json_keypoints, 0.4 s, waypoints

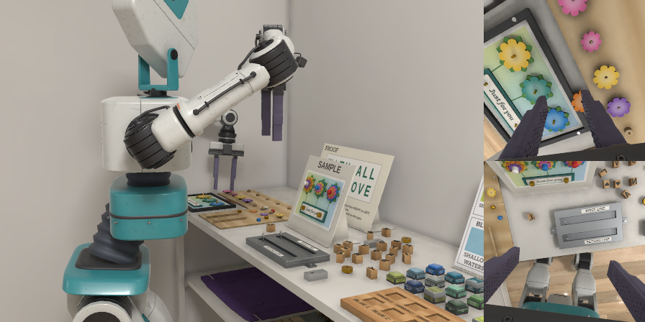R 371 31 304, 0 0 -100, 0 -100 0, 128. L 308 553 54, -9 -13 -99, 100 -3 -8, 49. Base. Camera 60 -1370 448, 16 98 -15, 99 -16 0
{"right": {"points": [371.3, 31.0, 424.1, 371.4, 105.1, 304.2, 371.4, -42.9, 304.0]}, "left": {"points": [318.2, 568.5, 172.3, 342.2, 552.0, 50.9, 273.2, 554.0, 56.7]}, "base": [0.0, 0.0, 0.000]}

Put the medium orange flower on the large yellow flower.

{"right": {"points": [371.1, 30.9, 424.2, 371.3, 105.0, 304.3, 371.2, -43.0, 304.1]}, "left": {"points": [346.7, 566.1, 169.4, 352.6, 528.4, 50.5, 291.4, 559.9, 57.6]}, "base": [-0.2, 0.0, 0.000]}
